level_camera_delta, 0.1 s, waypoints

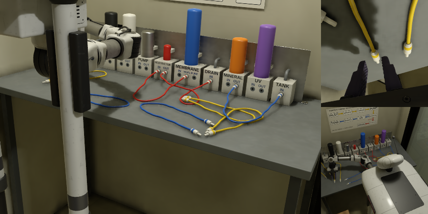R -425 435 1492, -34 87 -36, 73 0 -68, 26. Base. Camera 479, 1 36 93, 100 -4 0

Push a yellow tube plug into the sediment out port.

R493520492500498500498 B500500500
